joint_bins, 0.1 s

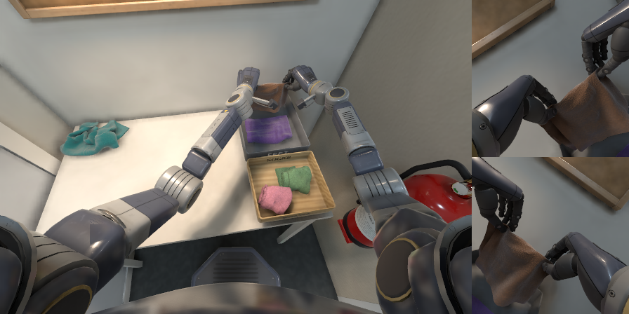R joints 30 52 -47 46 106 -26 -74, 767 -209 1008, 60 30 -74, 67 32 67, 3, tips 18 36 124, 21 55 127, 4 52 126, -13 47 121, -28 49 109. L joints -21 49 -12 42 -47 -20 58, 759 -75 1011, 66 -15 -74, -72 16 -67, 3, tips 12 -34 124, 21 -52 126, 4 -52 128, -12 -48 122, -27 -49 109. Torso joints 661. Base. Head 0 58. Camera 104 -2 1508, 53 0 -85, 0 -100 0

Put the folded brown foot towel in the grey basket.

125 127 133 123 132 127 120 0 128 128 128 128 128 128 128 128 128 128 128 128 128 128 128 127 129 130 123 117 130 138 0 128 128 128 128 128 128 128 128 128 128 128 128 128 128 128 128 128 128 128 128 128
